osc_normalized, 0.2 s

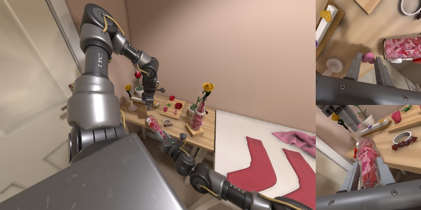R 335 362 51, 13 98 -16, 89 -19 -42, 36. L 369 544 108, -1 15 -99, -51 -85 -13, 28. Base. Head 54 39. Camera 101 70 568, 46 63 -63, 81 -59 0

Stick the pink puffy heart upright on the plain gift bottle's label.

[0.001, 0.000, -0.002, 0.000, 0.000, 0.000, 0.51, -0.130, -0.121, 0.008, -0.100, -0.064, 0.450, 0.55, 0.000, 0.000, 0.000, 0.000, 0.000]
